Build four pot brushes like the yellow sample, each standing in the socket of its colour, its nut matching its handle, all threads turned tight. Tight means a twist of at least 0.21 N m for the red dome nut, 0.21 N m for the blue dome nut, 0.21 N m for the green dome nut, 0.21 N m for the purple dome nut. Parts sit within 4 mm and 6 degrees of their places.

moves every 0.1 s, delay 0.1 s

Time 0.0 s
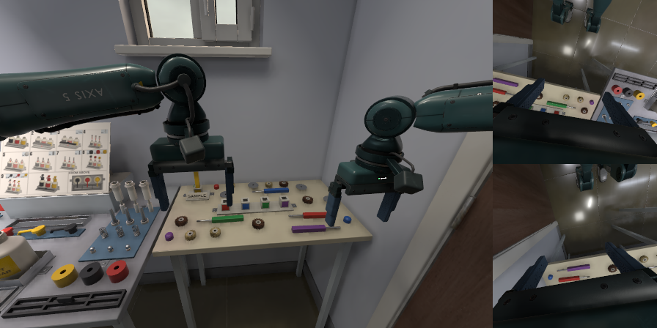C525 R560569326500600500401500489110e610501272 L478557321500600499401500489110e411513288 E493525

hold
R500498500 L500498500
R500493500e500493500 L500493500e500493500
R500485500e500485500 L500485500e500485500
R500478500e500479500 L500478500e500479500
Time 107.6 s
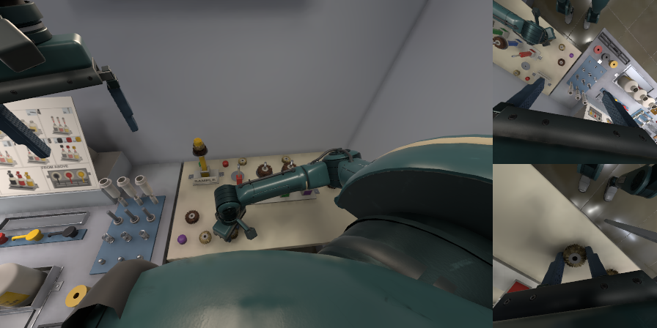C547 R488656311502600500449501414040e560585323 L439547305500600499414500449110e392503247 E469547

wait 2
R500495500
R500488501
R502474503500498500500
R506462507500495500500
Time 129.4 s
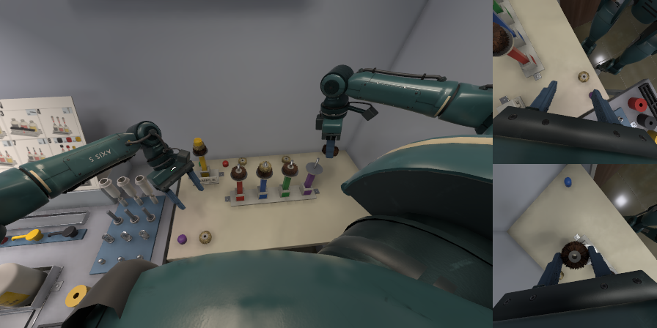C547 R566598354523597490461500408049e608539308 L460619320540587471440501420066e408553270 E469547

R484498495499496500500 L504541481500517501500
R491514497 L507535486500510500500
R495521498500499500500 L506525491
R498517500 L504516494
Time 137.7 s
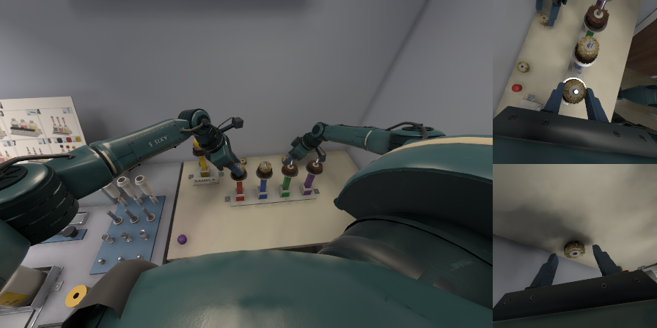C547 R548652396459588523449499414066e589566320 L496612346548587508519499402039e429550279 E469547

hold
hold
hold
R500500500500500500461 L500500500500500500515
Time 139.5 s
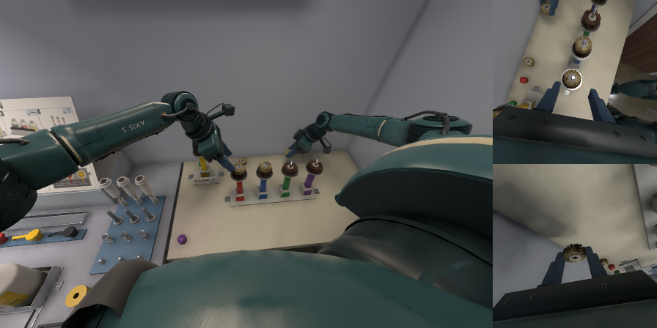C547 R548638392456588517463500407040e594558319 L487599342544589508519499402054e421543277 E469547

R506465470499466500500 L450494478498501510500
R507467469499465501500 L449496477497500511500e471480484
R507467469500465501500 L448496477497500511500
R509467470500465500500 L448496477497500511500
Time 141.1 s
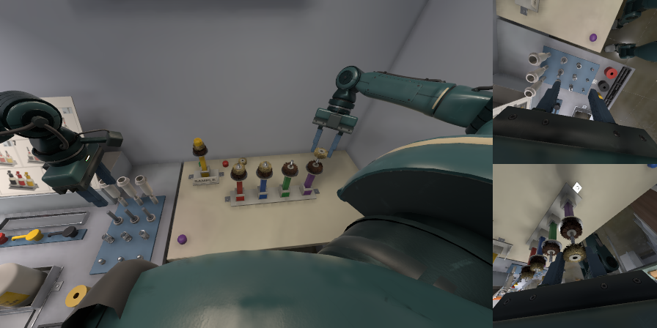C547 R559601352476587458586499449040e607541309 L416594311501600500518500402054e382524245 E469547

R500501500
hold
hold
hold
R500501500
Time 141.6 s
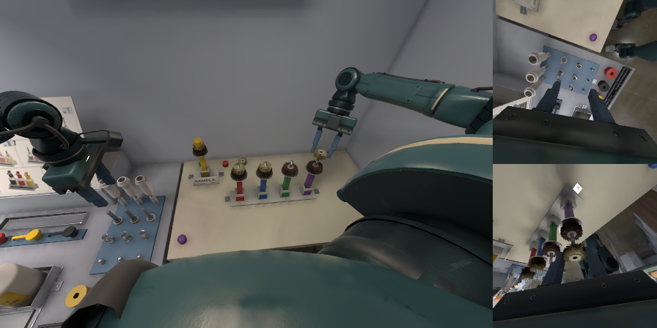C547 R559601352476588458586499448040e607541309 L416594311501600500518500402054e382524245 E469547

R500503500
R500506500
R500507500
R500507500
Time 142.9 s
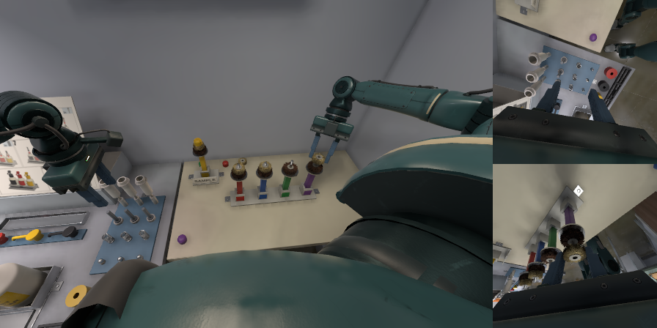C547 R559608352476587458586499449040e607543310 L416594311501600500518500402054e382524245 E469547

R500511501
R500507500501500500514
hold
R500501499500500500500
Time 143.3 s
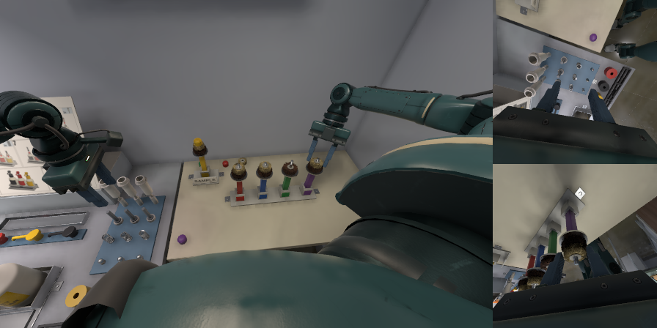C547 R559612352476588458586499448048e606544311 L416594311501600500518500402054e382524245 E469547

hold
R500500500
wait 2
R500495500
R499489501
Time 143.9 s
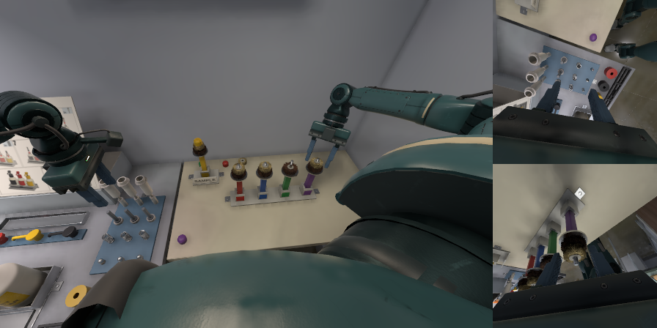C547 R559612352476588458586499448054e606544311 L416594311501600500518500402054e382524245 E469547

R496477503500502500500
R490468505501504500500
R480474511501510499500
R469488517501517499511
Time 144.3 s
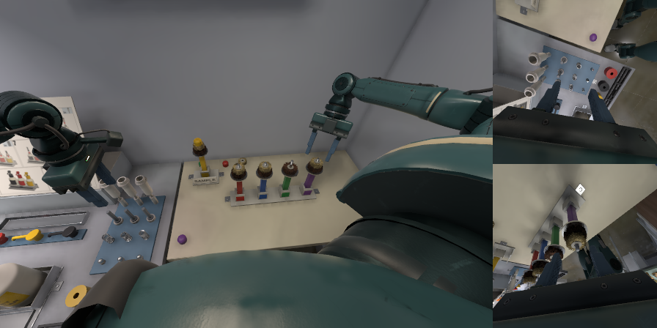C547 R557603353475588460584499446054e606542310 L416594311501600500518500402054e382524245 E469547

R462503522502526498500
R459510525503532497500e490505511
R459512525503534497500e489506511
R459512525503535496500
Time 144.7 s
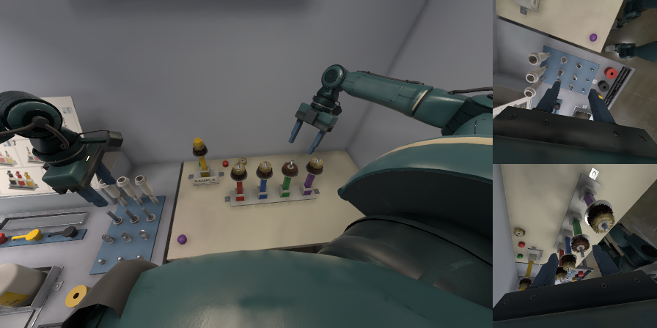C547 R542602362466590472561498421065e602546315 L416594311500600500518500402054e382524245 E469547

R460513524502535496500
R461513525502535496500
R461513525501536495500
R461513524500536495500
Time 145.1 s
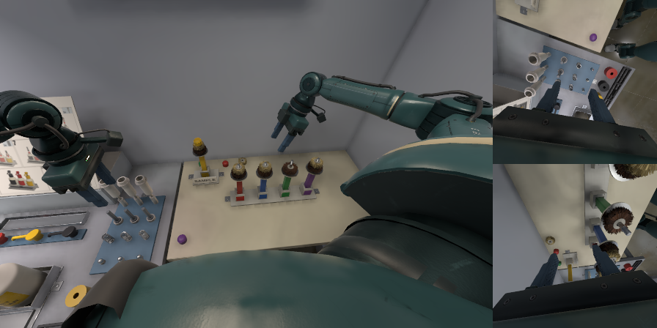C547 R525607373464593494514499401065e596550320 L416594311500600500518500402054e382524245 E469547

R462513524500536496500
R465514523499535496500
R468522521499535496500
R473531519498534496500
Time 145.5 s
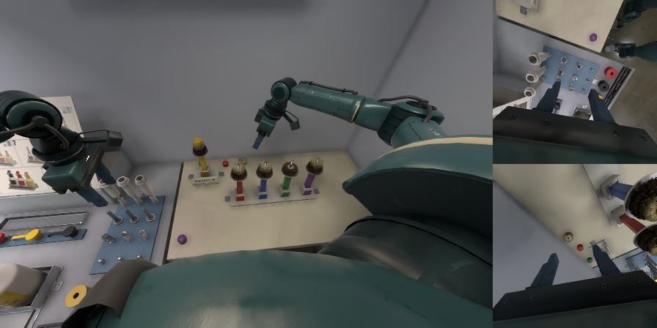C547 R510613383472595510463499407065e582556328 L416594311500600500518500402054e383524245 E469547

R481540516498528497500e465515509
R486544513498522497500
R491539509499513498500
R495530506500505499500
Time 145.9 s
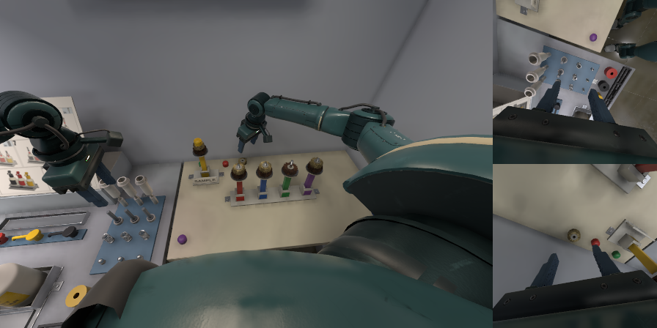C547 R500629390483597517428500431065e566563333 L416594311500600500518500402054e382524245 E469547

R498519503501502500500
R499509501
hold
R500501500
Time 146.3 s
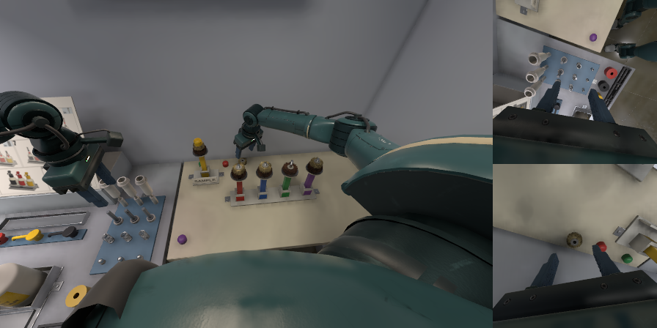C547 R499638392485597518424501435065e561567333 L416594311501600500518500402054e382524245 E469547

hold
hold
hold
R499506501
R498512502
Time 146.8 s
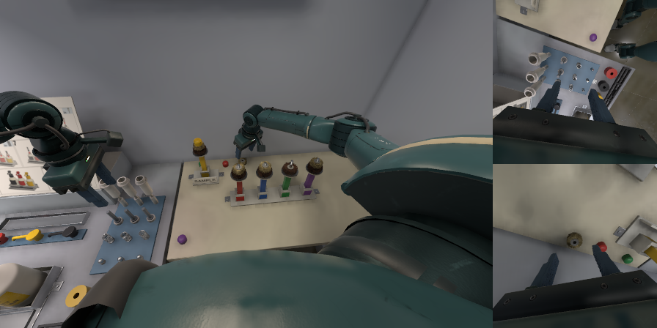C547 R499638392485597518424501435065e561567333 L416594311501600500518500402054e382524245 E469547

R497521504
R496526505
R496529504
R496526505500500500500
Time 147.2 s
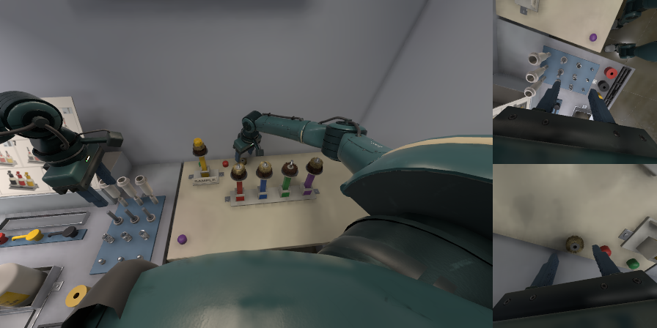C547 R497646393485597518424501434065e556571332 L416594311501600500518500402054e382524245 E469547

R497519504
R498512502
hold
R500501500
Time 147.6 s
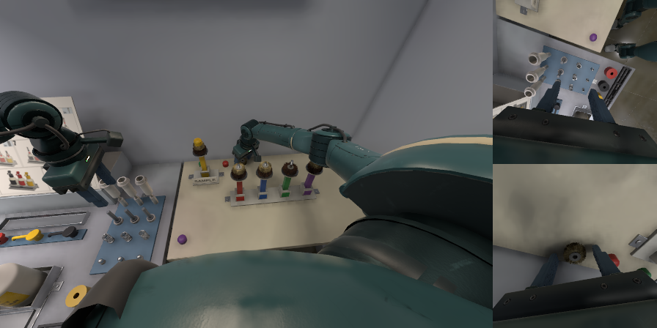C547 R496655395485597518425500434065e550575331 L416594311501600500518500402054e382524245 E469547

hold
R500500500500500500462
R500500500
hold
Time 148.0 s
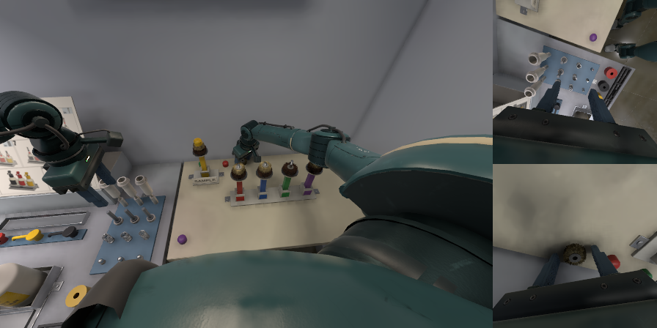C547 R496655395485597518425500434056e550575331 L416594311501600500518500402054e382524245 E469547

hold
hold
hold
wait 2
R501496499
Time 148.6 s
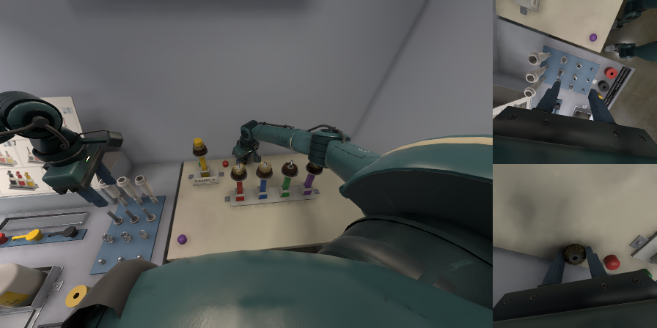C547 R496655395485597518425500434039e550575331 L416594311501600500518500402054e382524245 E469547

R502489498
R504476496500501500500
R507464493500502500500e527483505
R510456489500507500500e532479504
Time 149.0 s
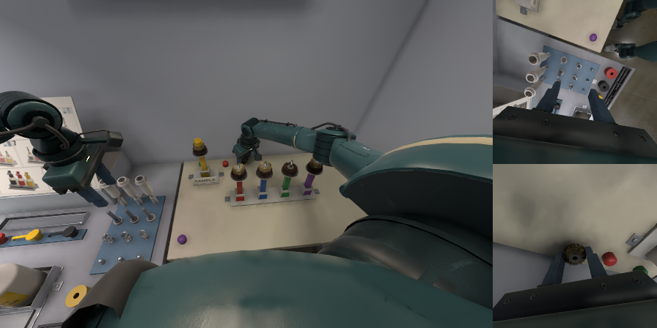C547 R497650394485597518424501435039e554573331 L416594311501600500518500402054e382524245 E469547

R513456486499511500500e532480501
R515460484499515500500
R517465482499517500500
R520471480499518500500
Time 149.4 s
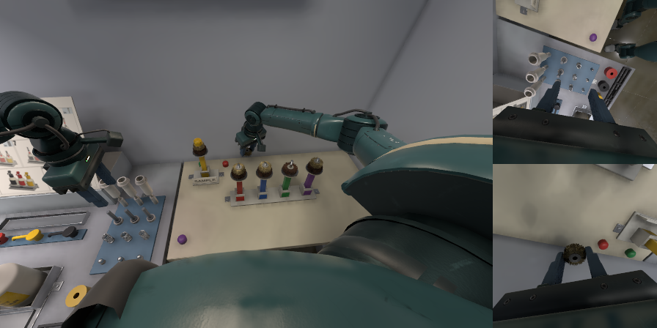C547 R502632389488597521415501447039e568565332 L416594311501600500518500402054e382524245 E469547

R522474478500518500500
R523475476500518500500
R523476476499518500500
R523476476499518500500
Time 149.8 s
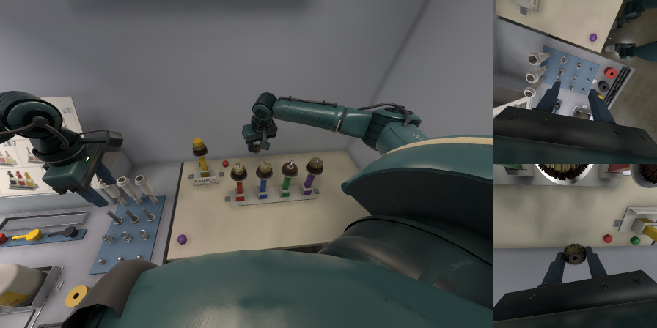C547 R511620379494597524404501471039e579560329 L416594311501600500518500402054e382524245 E469547

R523475476499518500500
R523475476499518500500
R523475476499518500500
R523475477500517500500
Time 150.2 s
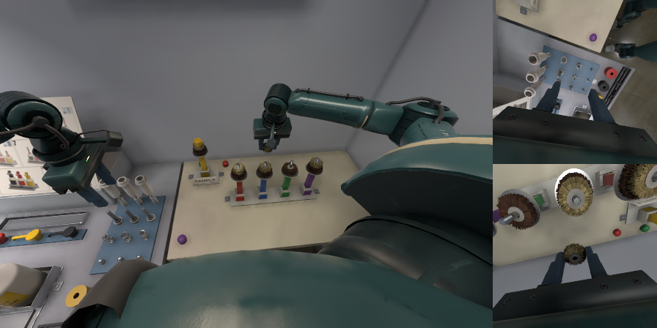C547 R521609369500597524400501497039e589554325 L416594311501600500518500402054e382524245 E469547

R523475476500517500500
R525475474499517500500
R525476473499516500500
R521488478499511499500
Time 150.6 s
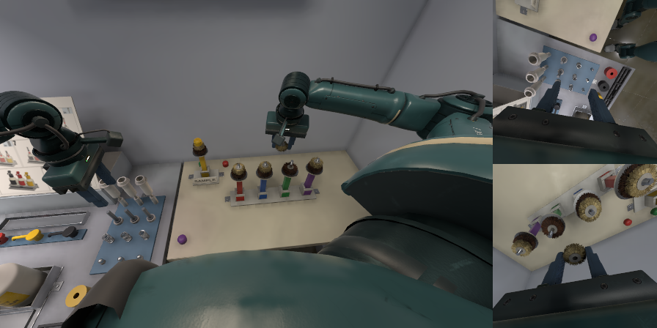C547 R531598359506597524402500522039e598548319 L416594311501600500518500402054e382524245 E469547

R515503484499506499500
R509516491499503500500
R504521495
R501516498
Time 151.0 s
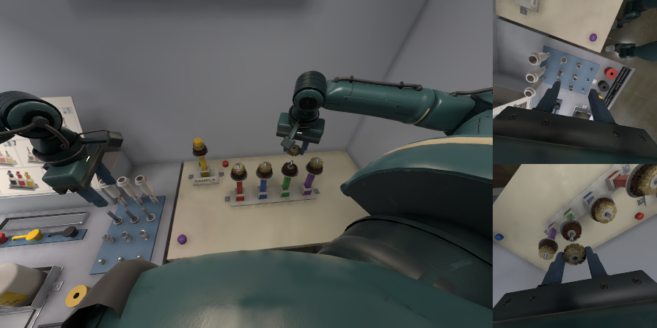C547 R537598352509597523405501533039e603544314 L416594311501600500518500402054e382524245 E469547

R500508500
hold
R500501500
hold
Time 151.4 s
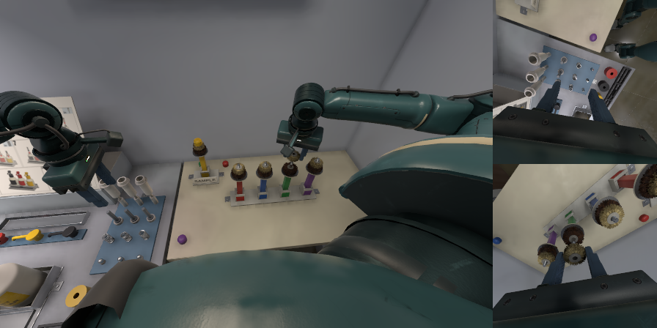C547 R538602351509597523406501533039e604545313 L416594311501600500518500402054e382524245 E469547

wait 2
R500502500
R500504500
R500505500
R500506500
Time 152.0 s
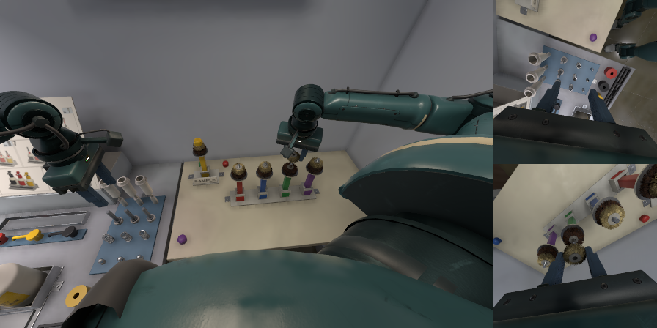C547 R538603351509597523406501533039e604545313 L416594311501600500518500402054e382524245 E469547

R500507500
R500507500
R500505500
hold
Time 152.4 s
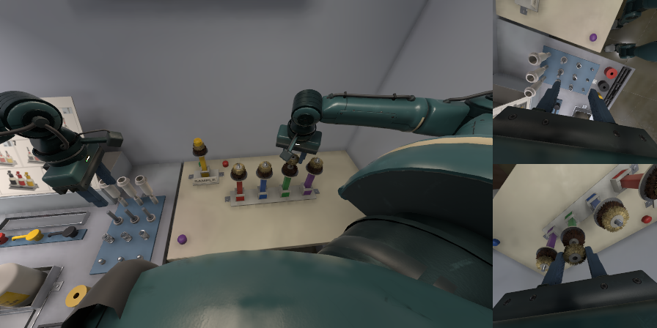C547 R538606351509597523406501533039e603545314 L416594311501600500518500402054e382524245 E469547

hold
hold
R500503500
R500507500
R500512500
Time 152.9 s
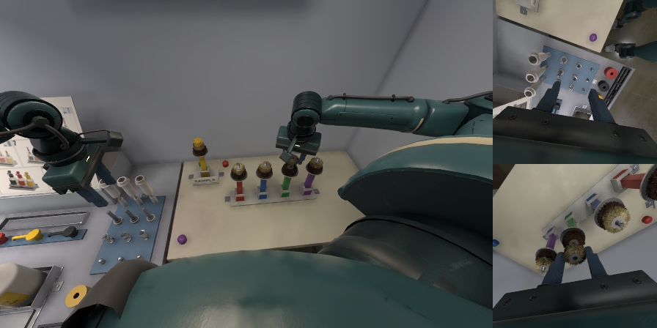C547 R538607351509597523406501533039e603546314 L416594311501600500518500402054e382524245 E469547

R500514500
R500512500
R500507500500500500515
R500503500
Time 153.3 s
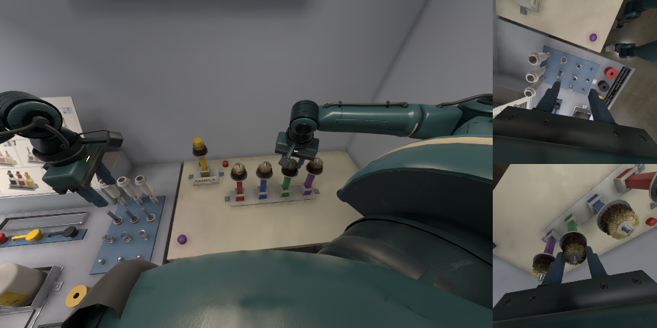C547 R538612351509597523406501533039e603547314 L416594311501600500518500402054e382524245 E469547

hold
hold
hold
hold
R500495500
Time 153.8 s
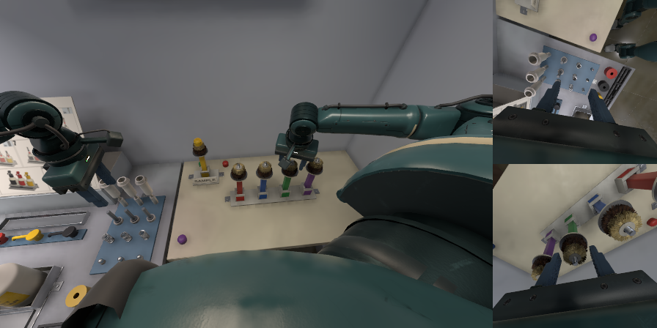C547 R538613351509597523406501533054e603547314 L416594311501600500518500402054e382524245 E469547

R499489499
R494477497500499500500
R488469494500497500500
R476475487500492500500e489500512
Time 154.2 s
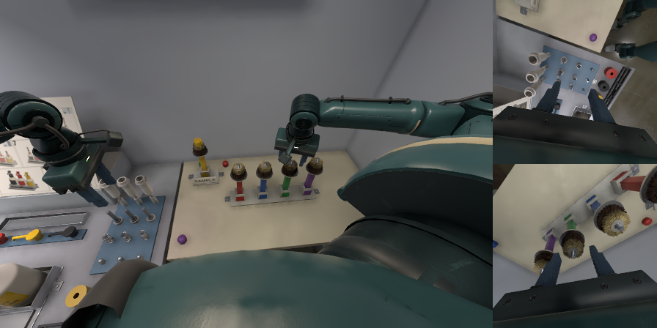C547 R536606350509597523405501532054e603546314 L416594311501600500518500402054e382524245 E469547

R465487481500486500497e480508518
R457499478500478500500
R453507475500471500500
R451511475500467500500
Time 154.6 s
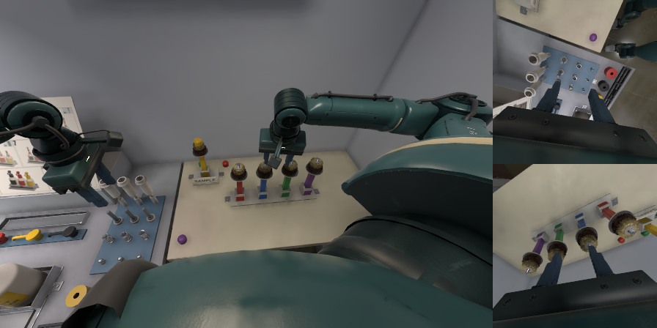C547 R521601342502597524400501507051e596550321 L416594311500600500518500402054e382524245 E469547

R451511474500466500500
R450511474500465500500
R452510474500466500500e461515515
R452510474500466500500e460512514
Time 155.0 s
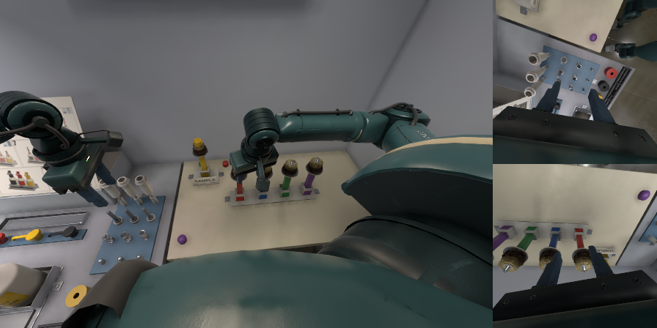C547 R499606332491597522410501457051e581559329 L416594311500600500518500402054e382524245 E469547

R451510473500465500500
R452510473499465501500
R453510473499466501500
R453511473500466500500
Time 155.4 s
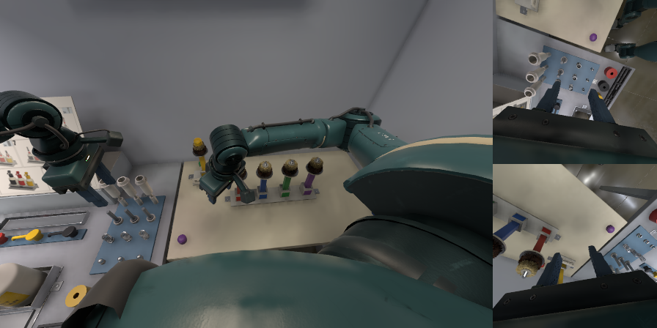C547 R479611320481597514443501418051e563564334 L416594311500600500518500402054e383524245 E469547

R452513473500466500500
R457521477500467501500
R462531480500469501500
R471539486500477500500e475512493
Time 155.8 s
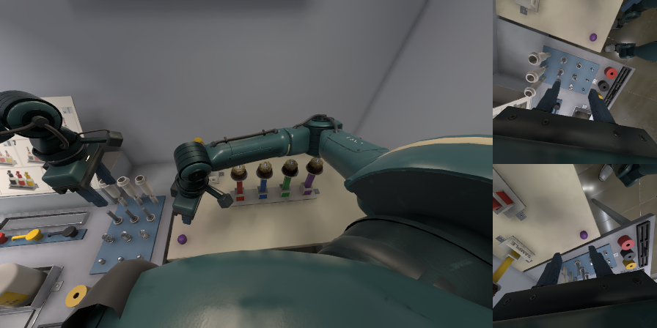C547 R459618310477597503489501401051e544568334 L416594311500600500518500402054e383524245 E469547

R479541492500485500500
R486537496500492501500
R492528498
R496518500
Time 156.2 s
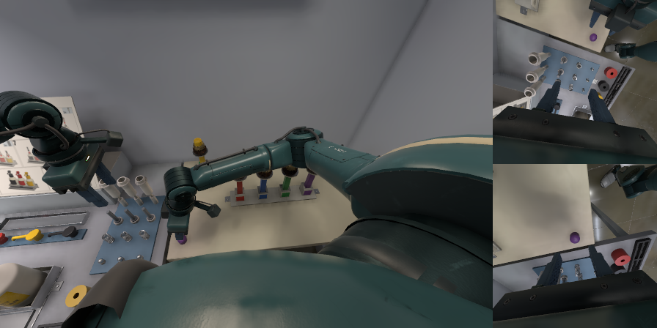C547 R451634307477597498509500400051e535574331 L416594311501600500518500402054e383524245 E469547

R498509500500500500500
hold
hold
hold
R499506500
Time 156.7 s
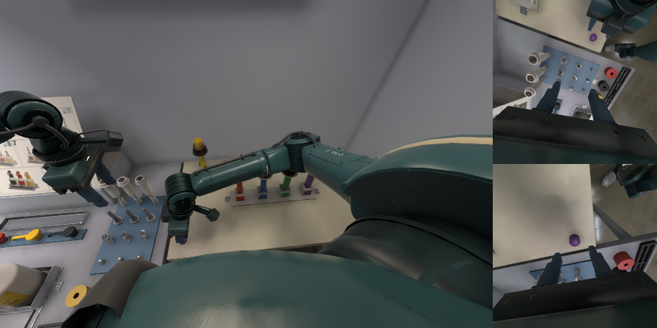C547 R450638306477597498509500400051e534576329 L416594311501600500518500402054e382524245 E469547

R497513500
R495521500
R494526500
R494528499
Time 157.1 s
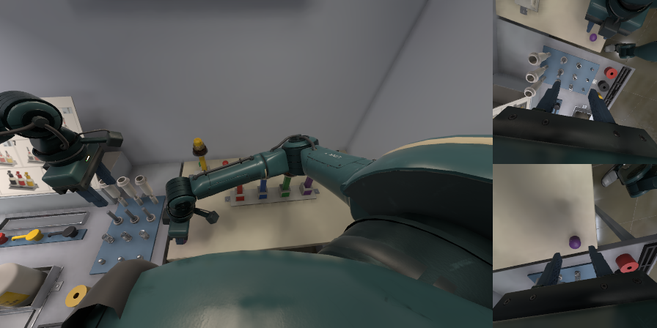C547 R449643307477597498509500400051e533579328 L416594311501600500518500402054e382524245 E469547

R495526499
R496519499
R497512500
R498506500
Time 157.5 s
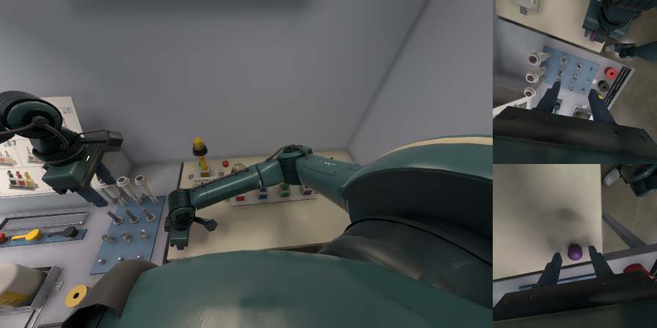C547 R447653306477597498509500400051e531583324 L416594311501600500518500402054e382524245 E469547

hold
hold
R501500500500500500463
hold
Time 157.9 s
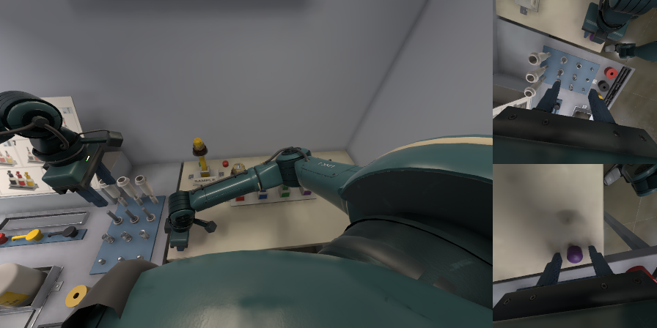C547 R446655306477597498509500400051e530584324 L416594311501600500518500402054e382524245 E469547

hold
hold
hold
hold
